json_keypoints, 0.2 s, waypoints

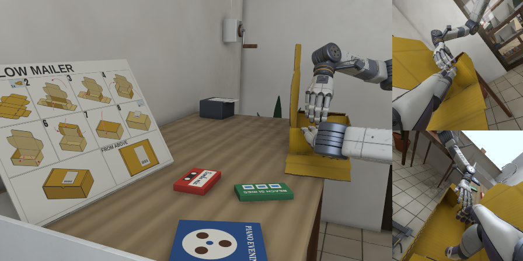R 555 -32 859, 1 5 -100, 0 100 5, 70, tips 15 4 125, 21 89 126, 4 89 125, -12 90 121, -27 91 109. L 534 148 779, 12 -52 -84, -17 83 -54, 28, tips 53 -105 74, 27 -143 97, 4 -153 102, -18 -146 96, -40 -124 82. Base. Camera 484 1091 1079, 40 -89 -24, -91 -41 0
{"right": {"points": [554.8, -38.1, 979.0, 555.3, -76.5, 856.7, 555.6, 13.3, 861.6], "thumb": [15.0, 4.2, 124.7], "index": [21.2, 88.9, 125.6], "middle": [3.6, 89.3, 125.3], "ring": [-12.4, 89.5, 121.4], "little": [-27.3, 91.1, 108.5]}, "left": {"points": [519.0, 210.7, 880.1, 529.9, 167.6, 766.1, 537.9, 127.8, 792.1], "thumb": [53.1, -104.9, 74.3], "index": [26.9, -142.6, 97.4], "middle": [4.4, -153.3, 101.9], "ring": [-17.6, -146.1, 96.1], "little": [-40.1, -124.0, 82.5]}, "base": [0.0, 0.0, 0.000]}

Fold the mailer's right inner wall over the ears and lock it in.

{"right": {"points": [569.3, -27.5, 924.6, 571.0, -71.5, 804.3, 567.0, 18.4, 805.0], "thumb": [14.8, 4.6, 124.7], "index": [21.1, 88.7, 125.6], "middle": [3.6, 88.7, 125.2], "ring": [-12.4, 89.2, 121.4], "little": [-27.3, 91.2, 109.1]}, "left": {"points": [521.6, 207.9, 878.0, 530.4, 167.4, 762.9, 538.7, 127.1, 787.7], "thumb": [54.0, -104.3, 74.3], "index": [28.7, -140.4, 100.0], "middle": [4.4, -153.4, 101.8], "ring": [-18.8, -135.7, 107.2], "little": [-41.1, -124.3, 82.8]}}
